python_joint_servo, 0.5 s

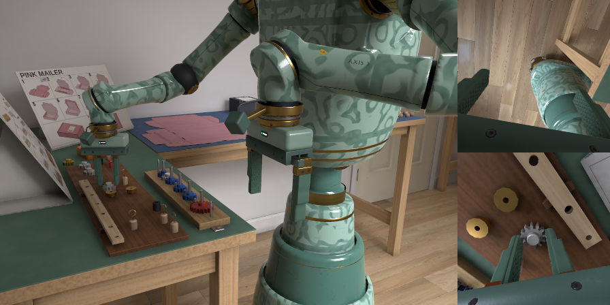R joints 39 28 -42 75 76 -108 -3, 493 -254 34, -1 0 -100, 90 -43 -1, 31. L joints 32 60 -44 126 101 -117 92, 344 286 154, 0 0 -100, 0 -100 0, 110. Torso joints 393. Base. Camera 694 790 403, -45 -85 -28, -88 47 1
right.servo_j([0.688, 0.482, -0.739, 1.312, 1.334, -1.881, -0.047])
right.gripper.move(0.031)
left.servo_j([0.557, 1.040, -0.767, 2.199, 1.754, -2.050, 1.609])
left.gripper.move(0.110)
torso.move(0.393)
base.move(0.000, 0.000, 0.000)

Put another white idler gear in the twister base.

right.servo_j([0.684, 0.481, -0.740, 1.310, 1.325, -1.870, -0.051])
right.gripper.move(0.000)
